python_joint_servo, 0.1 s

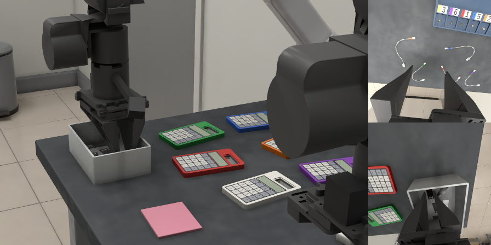R joints 6 44 68 68 89 89, 504 -204 16, 0 1 -100, 99 12 0, 18. L joints 2 26 75 80 91 2, 400 292 112, -1 2 -100, -1 100 2, 75. Camera 744 605 434, -35 -85 -39, -93 38 1
right.servo_j([0.110, 0.764, 1.191, 1.186, 1.557, 1.559])
right.gripper.move(0.018)
left.servo_j([0.029, 0.452, 1.306, 1.397, 1.589, 0.043])
left.gripper.move(0.075)

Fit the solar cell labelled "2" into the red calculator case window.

right.gripper.move(0.015)
